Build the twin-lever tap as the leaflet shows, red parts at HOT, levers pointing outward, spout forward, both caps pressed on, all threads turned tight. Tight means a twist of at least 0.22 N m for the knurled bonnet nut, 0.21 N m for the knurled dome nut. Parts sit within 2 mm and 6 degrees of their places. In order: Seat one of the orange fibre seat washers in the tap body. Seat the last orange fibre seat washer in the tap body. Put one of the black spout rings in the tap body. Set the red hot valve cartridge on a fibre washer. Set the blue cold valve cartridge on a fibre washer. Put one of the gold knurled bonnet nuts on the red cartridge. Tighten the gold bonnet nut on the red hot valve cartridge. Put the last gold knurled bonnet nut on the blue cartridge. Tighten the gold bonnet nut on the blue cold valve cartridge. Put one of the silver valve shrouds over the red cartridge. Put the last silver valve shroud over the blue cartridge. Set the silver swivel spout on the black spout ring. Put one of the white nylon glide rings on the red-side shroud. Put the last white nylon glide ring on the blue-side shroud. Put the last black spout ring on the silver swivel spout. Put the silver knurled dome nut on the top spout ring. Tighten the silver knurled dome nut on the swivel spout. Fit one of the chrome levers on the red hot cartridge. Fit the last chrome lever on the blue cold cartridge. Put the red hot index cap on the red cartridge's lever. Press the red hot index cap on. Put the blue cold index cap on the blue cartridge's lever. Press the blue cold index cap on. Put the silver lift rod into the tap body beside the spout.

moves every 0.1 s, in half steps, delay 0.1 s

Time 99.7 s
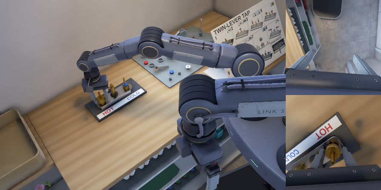C545 R417730474500600500407500464047e489644456 L512650332500600500536500407110e590587324

R501498499499446501500
R503498500500478500500
hold
R501496499500502500483
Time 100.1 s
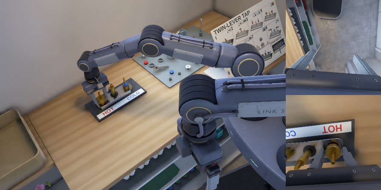C545 R417730474500600500418500442047e489644457 L512649332500600500536500407110e590587324

R503496500500502500500
R503498500
hold
hold
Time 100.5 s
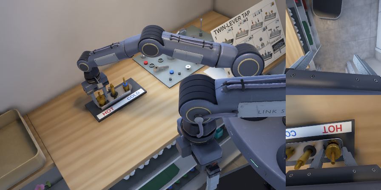C545 R417730474500600500418500443042e489644457 L512649332500600500536500407110e590587324

hold
hold
hold
R501498499500524500500
R501498499500550500500
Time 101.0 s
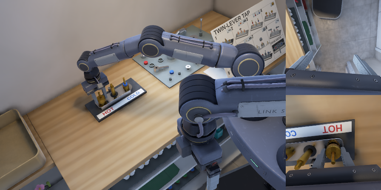C545 R417730474500600500414500448039e489644457 L512649332500600500536500407110e590587324

R503498497500560500500
R503496497501560501500
R503496497501540501500
hold
